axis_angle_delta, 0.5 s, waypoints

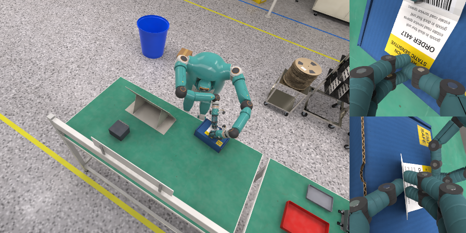R 485 143 100, 80 18 -58, 59 -40 70, 0, tips 0 -11 145, 12 2 146, -12 3 146. L 574 119 93, -28 -50 -82, 7 84 -54, 0, tips 0 2 144, 12 -4 146, -12 -4 146. Base. Camera 1456 -155 1464, -59 -2 -81, -18 98 10

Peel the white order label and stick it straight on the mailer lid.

right position: 0.8 -0.5 -0.1; rotation: 0.42 0.90 0.10 24.9; gripper: 2.1; thumb: 0.0 -1.5 0.0; index: 0.0 1.7 0.1; middle: 0.0 1.7 0.0
left position: 0.0 0.0 -0.1; rotation: 0.99 -0.16 0.06 0.1; thumb: 0.0 -0.3 -0.2; index: 0.0 0.3 -0.2; middle: 0.0 0.4 -0.2
base: 0.0 0.0 0.0
